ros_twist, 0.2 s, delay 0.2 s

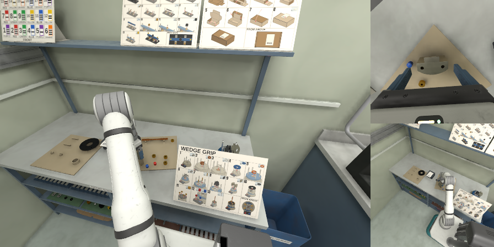R 384 -486 93, -1 1 -100, 90 -44 -1, 102. Base. Head -77 36. Camera -57 64 780, 18 -79 -59, -98 -22 0

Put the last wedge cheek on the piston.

twist: {linear: {x: 0.000, y: -0.001, z: -0.060}, angular: {x: 0.00, y: 0.00, z: -0.04}}
gripper: {position: 0.102}
cmd_vel: {linear: {x: 0.000, y: 0.000}, angular: {z: 0.00}}
head: {pan: 0.00, tilt: 0.00}
